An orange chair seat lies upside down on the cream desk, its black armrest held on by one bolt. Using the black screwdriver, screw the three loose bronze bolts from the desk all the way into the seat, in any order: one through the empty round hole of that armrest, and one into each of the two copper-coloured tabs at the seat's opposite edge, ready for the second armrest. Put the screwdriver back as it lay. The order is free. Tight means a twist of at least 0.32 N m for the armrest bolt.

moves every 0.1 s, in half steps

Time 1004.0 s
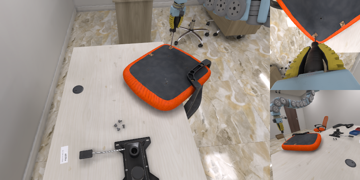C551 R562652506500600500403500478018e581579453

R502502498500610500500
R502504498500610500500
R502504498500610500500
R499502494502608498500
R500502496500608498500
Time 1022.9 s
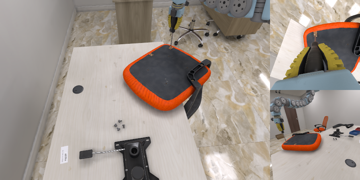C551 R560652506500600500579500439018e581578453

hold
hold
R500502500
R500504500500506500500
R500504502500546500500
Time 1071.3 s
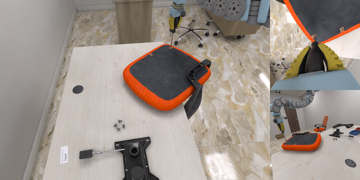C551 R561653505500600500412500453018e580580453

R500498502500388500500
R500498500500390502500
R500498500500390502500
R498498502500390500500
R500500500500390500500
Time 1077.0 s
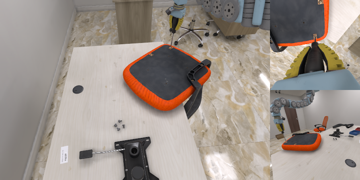C551 R562654506499600500426499567018e580580452

R500502500500536498500
R502502500500538498500
R502502498500550500500
R502502498500576498500
R500502498500600498500
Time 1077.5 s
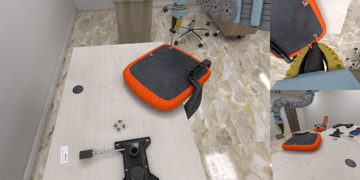C551 R562654506499600500466500594018e579579452

R500502498500610498500
R502502498498612498500
R500502498498608498500e475446513
R499502494500596496500
R500502496500560496500
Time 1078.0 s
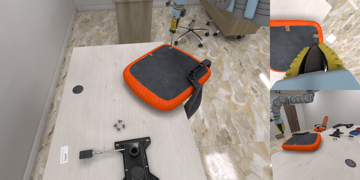C551 R562654506498600500563501578018e574568453

R500502496
hold
R504502498498500500500
R502502498498498498500
R502498496498488498500
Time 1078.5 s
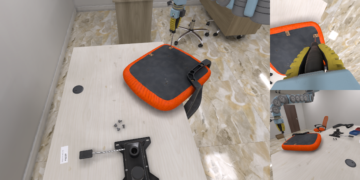C551 R562654506500600500569500572018e573567454

R502494498498478500500
R500492498498482500500
R500494500500486500500
R500496500500454500500
R500496502500414498500e507530491
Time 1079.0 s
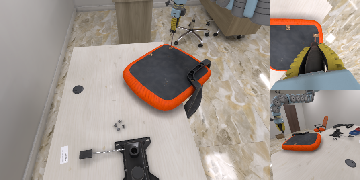C551 R562653505500600500554500584018e573567453

R498498502500396500500
R498502498500390500500
R500502502500390500500
R498502500500390502500
R498500502500390502500
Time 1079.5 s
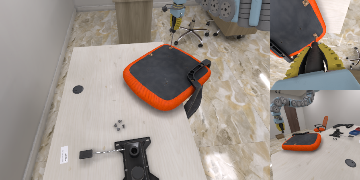C551 R561652506500600500448500585018e578578451

R500502500498390500500
R498496504500388500500
R498496502500388500500
R500500500500390500500
R498498504500390502500
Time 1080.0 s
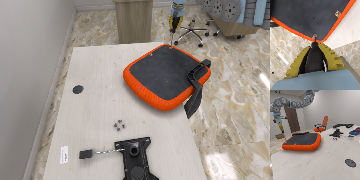C551 R561653505500600500400500506018e579580452

R498500500500390502500
R500500500500390500500
R498500500500390500500
R498498502500390500500
R500500502500390500500
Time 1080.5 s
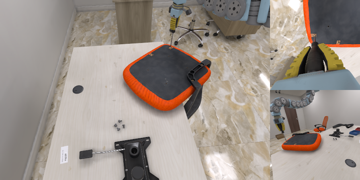C551 R561653506500600500446500416018e581580453

R500500500500388500500
R500498500500388500500
R500500500500390500500
R500500502500390500500
R500502498500396500500
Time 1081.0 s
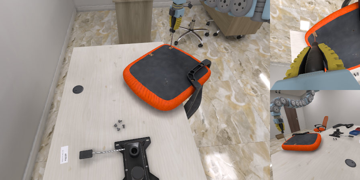C551 R561653506501600500558500418018e582577454

R500500498500432502500
hold
R500500502500496500500
hold
hold
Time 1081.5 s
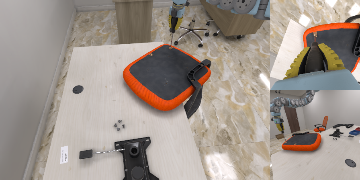C551 R561653506500600500580500440018e583576455

hold
R502500500
R502502500
hold
R500504500
